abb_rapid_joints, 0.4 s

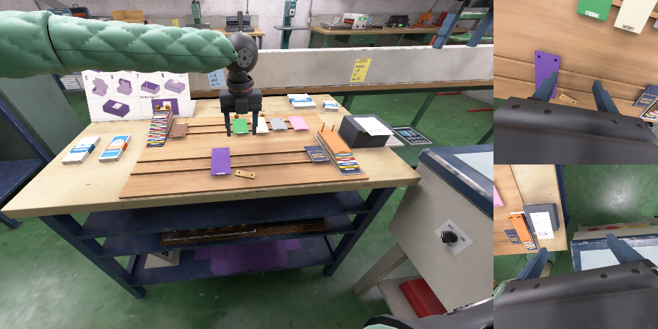R joints 0 113 14 92 114 -102 7, 599 -718 308, 0 0 -100, 0 -100 0, 110. L joints 109 17 -97 106 106 -84 78, 647 -132 92, 0 0 -100, -14 -99 0, 66. Torso joints 472. Camera 142 -26 400, 74 -18 -65, -24 -97 0
T_ROB_R: MoveAbsJ [0.5,112.8,14.1,91.6,113.6,-102.5,7.0], vmax, fine, tool0;
T_ROB_R: g_MoveTo 110.0;
T_ROB_L: MoveAbsJ [108.6,17.3,-96.9,105.7,106.3,-83.7,78.3], vmax, fine, tool0;
T_ROB_L: g_MoveTo 66.3;
Set_torso [471.6];

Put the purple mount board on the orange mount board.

T_ROB_R: MoveAbsJ [0.4,112.8,14.1,91.4,113.6,-102.4,6.9], vmax, fine, tool0;
T_ROB_L: MoveAbsJ [107.3,24.1,-98.9,110.8,103.9,-82.9,76.5], vmax, fine, tool0;
